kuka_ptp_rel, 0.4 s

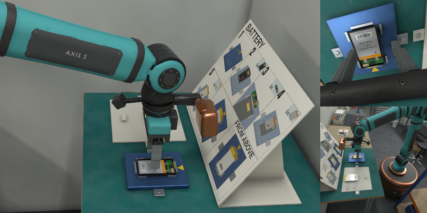R joints 8 3 108 0 69 15, 660 -82 48, 0 0 -100, 39 92 0, 62. Camera 212 -779 716, 46 70 -54, 86 -50 7

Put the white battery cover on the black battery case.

PTP_REL {A1 -6.23, A2 3.93, A3 -5.17, A4 0.01, A5 1.22, A6 6.22}
